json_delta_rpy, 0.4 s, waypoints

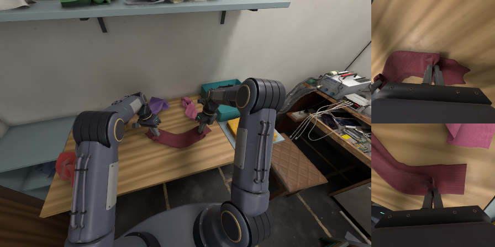R 510 -248 820, -9 27 -96, 29 -91 -29, 4. L 556 1 819, -19 -23 -95, 60 74 -30, 6. Base. Camera 50 -23 1422, 65 -19 -73, -28 -96 0

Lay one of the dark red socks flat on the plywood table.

{"right": {"position": {"x": 24.8, "y": -3.0, "z": -12.7}, "rotation": {"roll": 2.4, "pitch": 0.8, "yaw": 0.1}, "grip": 0.00}, "left": {"position": {"x": 25.0, "y": -2.3, "z": -13.4}, "rotation": {"roll": -1.9, "pitch": 1.5, "yaw": -0.1}, "grip": 0.07}, "base": {"forward": 0.1, "left": -0.1, "turn_left": 0.0}}
